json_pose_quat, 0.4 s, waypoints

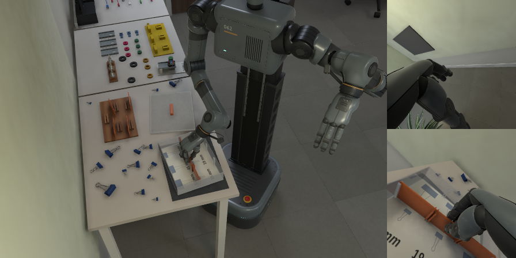R 432 -74 49, 7 -6 -100, 83 -55 9, 0, tips 17 38 123, 24 54 125, 6 53 125, -14 43 56. L 419 438 502, 0 0 -100, -100 0 0, 96, tips 17 13 122, 29 -106 123, 6 -107 125, -18 -107 121. Base. Camera 1276 520 1383, -56 -37 -74, -53 85 -3
{"right": {"position": [0.432, -0.074, 0.049], "rotation": [0.043, 0.880, 0.473, 0.016], "gripper": 0.000, "thumb": [0.017, 0.038, 0.123], "index": [0.024, 0.054, 0.125], "middle": [0.006, 0.053, 0.125], "ring": [-0.014, 0.043, 0.056]}, "left": {"position": [0.419, 0.438, 0.502], "rotation": [0.000, -0.707, 0.707, 0.000], "gripper": 0.096, "thumb": [0.017, 0.013, 0.122], "index": [0.029, -0.106, 0.123], "middle": [0.006, -0.107, 0.125], "ring": [-0.018, -0.107, 0.121]}, "base": [0.000, 0.000, 0.000]}

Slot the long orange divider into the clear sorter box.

{"right": {"position": [0.432, -0.074, 0.047], "rotation": [0.043, 0.880, 0.473, 0.014], "gripper": 0.006, "thumb": [0.017, 0.033, 0.123], "index": [0.025, 0.059, 0.126], "middle": [0.006, 0.059, 0.125], "ring": [-0.013, 0.043, 0.057]}, "left": {"position": [0.420, 0.438, 0.501]}}
